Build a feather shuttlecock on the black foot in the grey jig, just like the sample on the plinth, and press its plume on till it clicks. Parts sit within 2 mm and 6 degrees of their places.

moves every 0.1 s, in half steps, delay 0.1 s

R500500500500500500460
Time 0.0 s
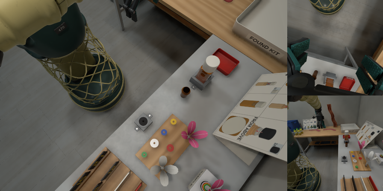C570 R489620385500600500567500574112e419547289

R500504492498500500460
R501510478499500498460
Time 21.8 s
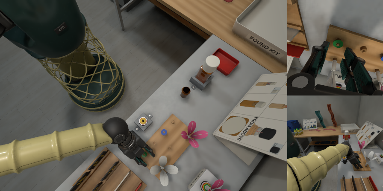C570 R489681246538585464568500573039e361583240

hold
hold
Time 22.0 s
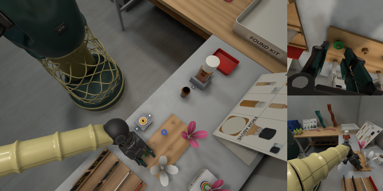C570 R489682246539585464568500573039e361583240

hold
hold
hold
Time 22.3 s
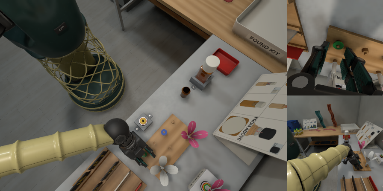C570 R489681246539585464568500573039e361583240

R500500500500500500482
hold
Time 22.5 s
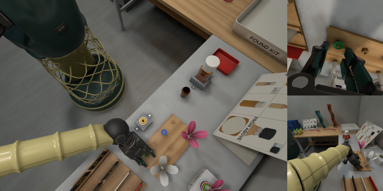C570 R490682246539585464568500573038e361583240

hold
hold
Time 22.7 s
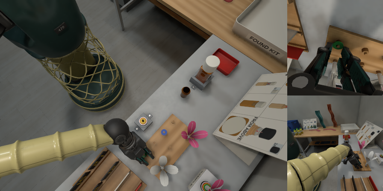C570 R489682246539585464568500573024e361583240

hold
R501500502500500500496
R501498502
R500488500
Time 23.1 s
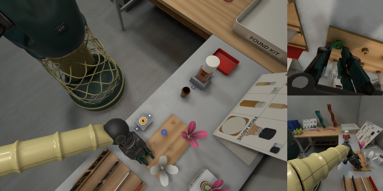C570 R490682246539585464568500573024e361583240

R499476504
R499470522
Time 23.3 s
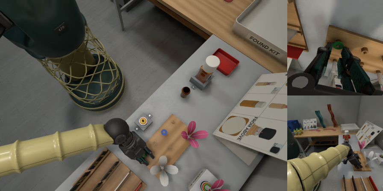C570 R490680246539585464568500573024e361582240

R498472543e505486505
R499476567e515486508
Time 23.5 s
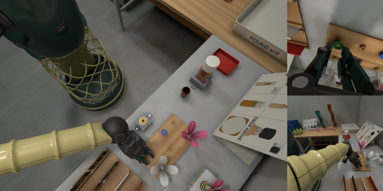C570 R489677249539585464568500573024e361580240

R497482583e522486509
R497486592e528486511
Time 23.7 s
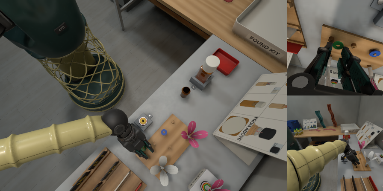C570 R489674257539585464568500573024e363578241

R497488590e530486511
R496488585e534484514
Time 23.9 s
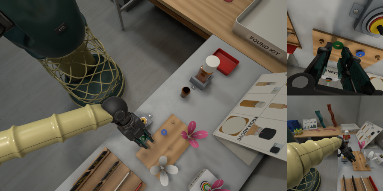C570 R489673267539585464568500573024e367577243

R495488575e532486514
R497492555
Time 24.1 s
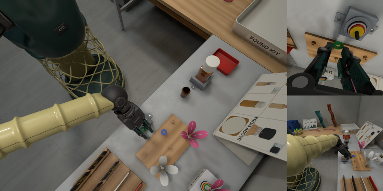C570 R489671276539585464568500573024e370575244

R500494533
R500498516
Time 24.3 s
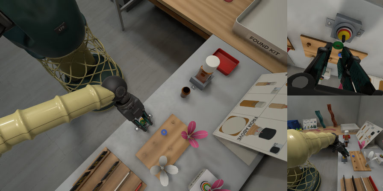C570 R488671281539585464568500573024e372574245

hold
hold
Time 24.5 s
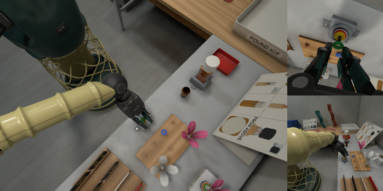C570 R488670283539585464568500573024e372574245

hold
R502506500
R502510500
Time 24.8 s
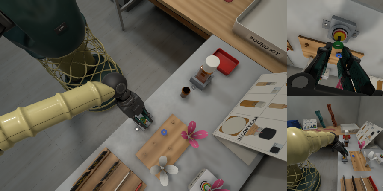C570 R488670283539585464568500573024e373574245

R500514500
R500514502
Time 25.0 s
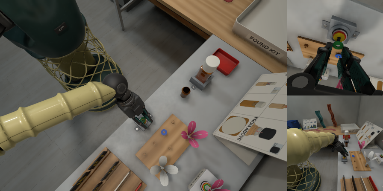C570 R489672283539585464568500573024e373575245

R500516502
R500520500
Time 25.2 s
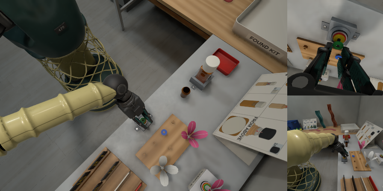C570 R489674283539585464568500573024e374576245

R500518500
R500512500
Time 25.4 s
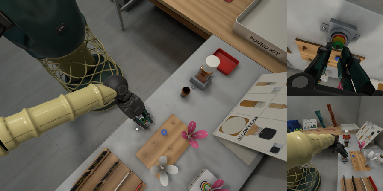C570 R489676283539585464568500573024e374577245

R500506500
hold
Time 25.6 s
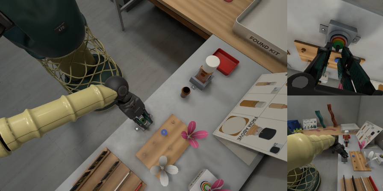C570 R489677283539585464568500573024e375577245

hold
R500500502500500500512
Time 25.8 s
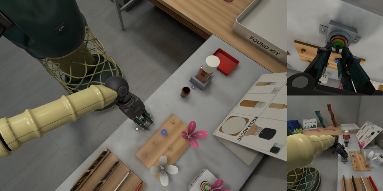C570 R489677283539585464568500573024e375577245

hold
hold
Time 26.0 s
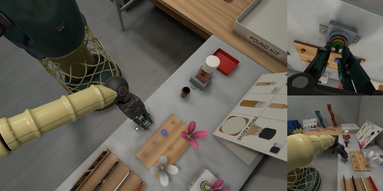C570 R488677283539585464568500573036e375577245

hold
R502498499
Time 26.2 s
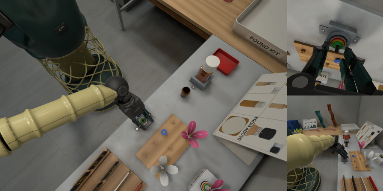C570 R488677283539585464568500573036e375577245

R510490494
R521482490e505498503
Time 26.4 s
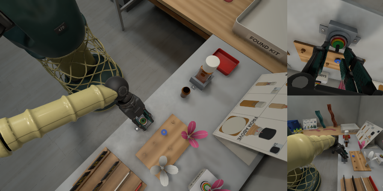C570 R489676282539585464568500573036e375577245

R546484488495500495500e523504507
R573494486492500492500e546508515
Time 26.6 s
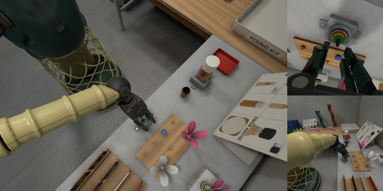C570 R494675281540584463568500573036e377577246

R591502489490500489500e566514524
R597506490489502487500e572520527
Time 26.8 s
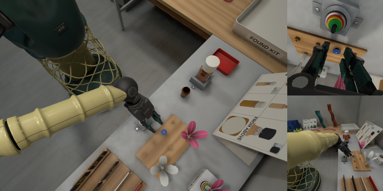C570 R504675279543581460568500573036e384579248

R597508490489502487500e570524527
R593510489489500487500e565526528
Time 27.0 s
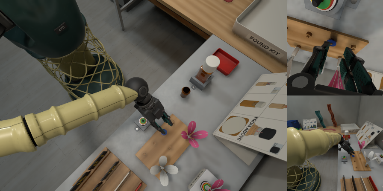C570 R514676277546577456569500572036e392581251

R578518483492500490500e552528523
R558524479495500495500e538530515
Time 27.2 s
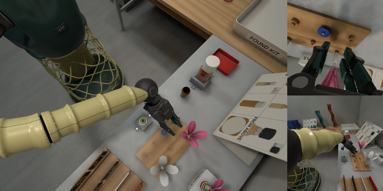C570 R523677276548574454569500572036e398584254

R541524475
R530522476499498498500
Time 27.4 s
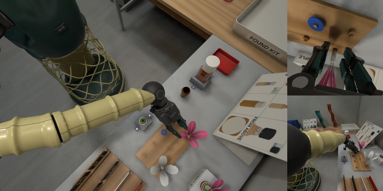C570 R528680273548574453569501572036e401587255

R523514483
R515508487
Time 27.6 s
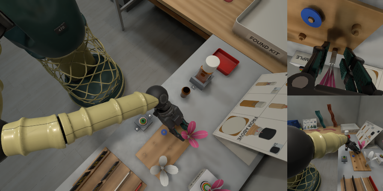C570 R531682271549573453569500573036e402588256

R508504492
hold
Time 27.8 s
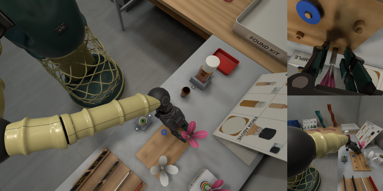C570 R532683269549573453569500573036e403589256

hold
hold
R500498500500500500464
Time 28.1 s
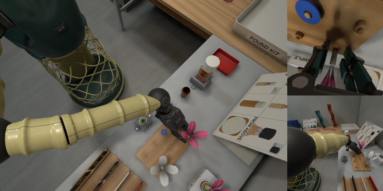C570 R532683269550573453569500573036e403589256

hold
hold
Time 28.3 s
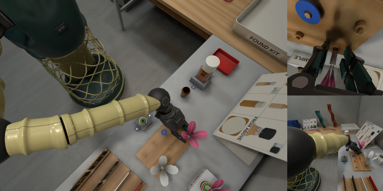C570 R532683269550573453569500573024e403589256

hold
hold
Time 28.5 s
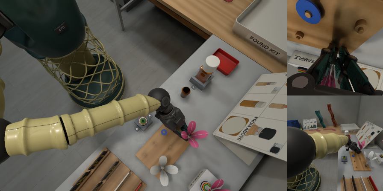C570 R532682269550573453569500573013e403589256

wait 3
R500494500
R500486500
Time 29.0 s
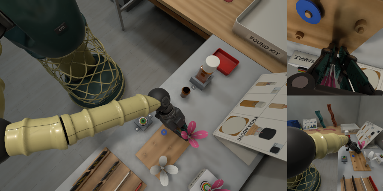C570 R532682269550573453569500573013e403588256

R500474502
R500466502
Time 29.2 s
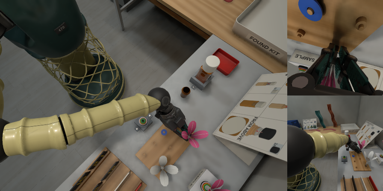C570 R532679269550573453569500573013e402587256

R491464502500498500500
R478464505500490500500e465480484
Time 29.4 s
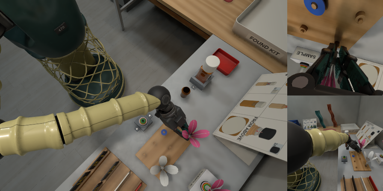C570 R531676270550573453568500573013e401584256

R458468513500480500500
R434476519500472500500
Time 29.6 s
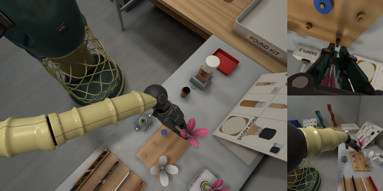C570 R527672271553573457563500578013e395582253

R423480521500466500500
R418484524502464500500e402484461
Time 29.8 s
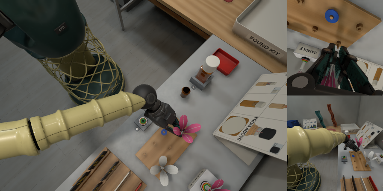C570 R518670273558573464552500585013e385578249

R418488524502464500500e402490464
R419496522500464500500e404492469
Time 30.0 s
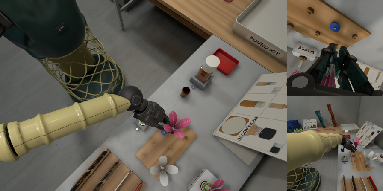C570 R509668276563573472541500591013e374577245

R418502524500464500500e406492474
R418506524501464502500e410494479
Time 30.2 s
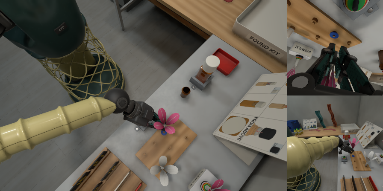C570 R500668279566573481528500596013e364577242

R419512522501464502500
R425512521500466500500
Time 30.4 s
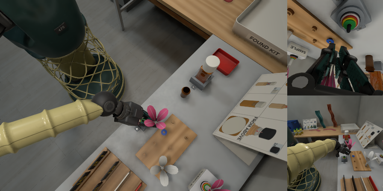C570 R491669281568573490515500599013e355576240

R438512520500472500500
R458508515502480500500
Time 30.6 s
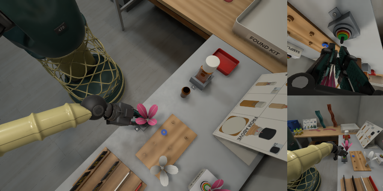C570 R484670283569573497504501600013e347575239

R475506509501488502500
hold
